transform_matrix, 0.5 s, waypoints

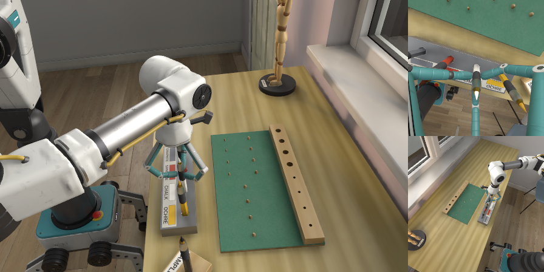R 464 -303 815, 0 0 -100, -27 -96 0, 18, tips 0 -14 166, 13 9 167, -14 7 167. Base. Camera 499 -843 1411, 4 76 -65, 99 -12 -8
matrix: 0.963 -0.270 -0.002 0.464 -0.270 -0.963 0.004 -0.303 -0.002 -0.003 -1.000 0.815; gripper: 0.018; thumb: 0.000 -0.014 0.166; index: 0.013 0.009 0.167; middle: -0.014 0.007 0.167
base: 0.000 0.000 0.000

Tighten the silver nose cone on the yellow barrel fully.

matrix: 0.963 -0.271 -0.001 0.464 -0.271 -0.963 0.004 -0.303 -0.002 -0.003 -1.000 0.825; gripper: 0.028; thumb: 0.000 -0.020 0.167; index: 0.017 0.010 0.168; middle: -0.017 0.010 0.168
base: 0.000 0.001 0.000
